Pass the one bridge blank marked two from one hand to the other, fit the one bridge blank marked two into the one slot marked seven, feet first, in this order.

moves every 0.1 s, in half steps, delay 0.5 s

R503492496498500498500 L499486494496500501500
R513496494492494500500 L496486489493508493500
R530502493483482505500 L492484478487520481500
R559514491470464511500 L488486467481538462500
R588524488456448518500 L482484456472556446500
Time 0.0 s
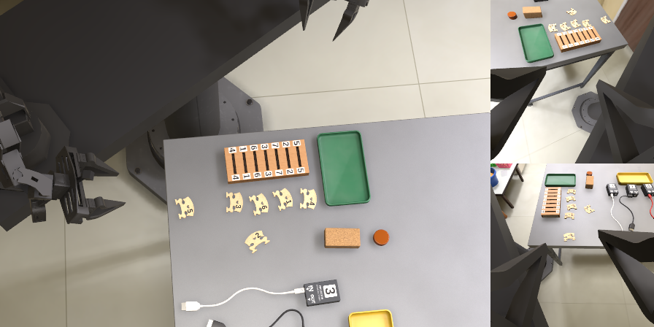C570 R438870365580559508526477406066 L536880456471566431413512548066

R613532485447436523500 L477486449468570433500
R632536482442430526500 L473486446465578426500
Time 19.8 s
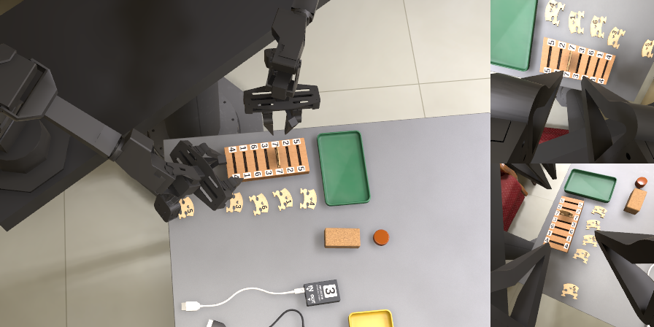C570 R493882380559573534561488422058 L517891405503597474400501493024

hold
hold
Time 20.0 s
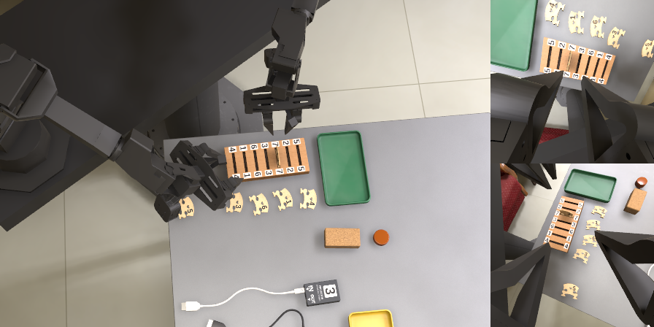C570 R493882380559573534561488422058 L517891405503597474400501493024

hold
hold
hold
L491442492
done
